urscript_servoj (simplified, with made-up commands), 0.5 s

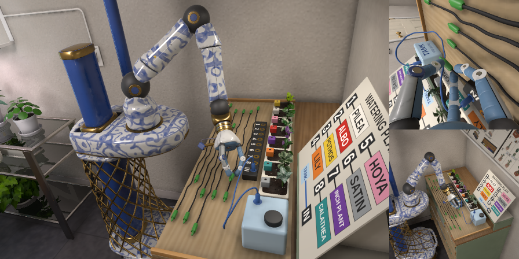R joints -24 45 -26 131 75 -36 -146, 467 -187 59, 31 -76 -57, 37 65 -66, 17, tips 0 -30 150, 8 4 147, -8 4 147. Torso joints 582. Base. Camera 622 -910 661, -31 81 -50, 95 29 -11
servoj([-0.4239, 0.7933, -0.4507, 2.2881, 1.3134, -0.6267, -2.5397])
rq_move(225)
set_thumb([0.000, -0.030, 0.150])
set_index([0.008, 0.004, 0.147])
set_middle([-0.008, 0.004, 0.147])
set_torso([0.582])
set_base([0.000, 0.000, 0.0000])

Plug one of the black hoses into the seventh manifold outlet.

servoj([-0.4240, 0.7934, -0.4510, 2.2876, 1.3149, -0.6262, -2.5420])
rq_move(252)
set_thumb([0.000, -0.008, 0.146])
set_index([0.006, 0.004, 0.146])
set_middle([-0.007, 0.004, 0.147])
